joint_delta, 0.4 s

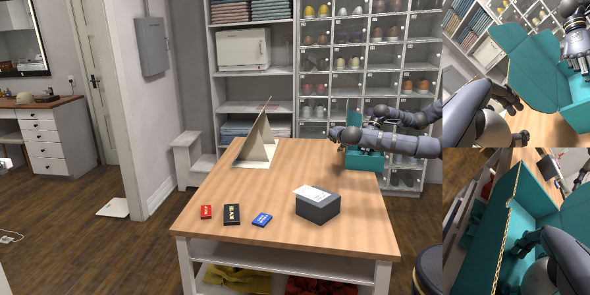R joints 39 25 -40 99 52 -71 -33, 556 -60 858, 26 -4 -97, 30 95 4, 47, tips 14 16 124, 24 78 125, 6 78 125, -10 41 66, -21 39 59. L joints 67 31 -48 47 121 -71 -78, 688 170 982, 18 -51 -84, -19 82 -53, 30, tips 15 -24 124, 24 -69 125, 7 -69 125, -10 -40 66, -21 -39 59. Torso joints 670. Base. Camera 725 1599 1523, 31 -88 -36, -95 -31 -7

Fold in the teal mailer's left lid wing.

R489500496479504514483503t507497501i502502501r500499500l500500500 L498501500503499500503500t500500500i500500500m500500500r500500500l500500500 T499 B500500500
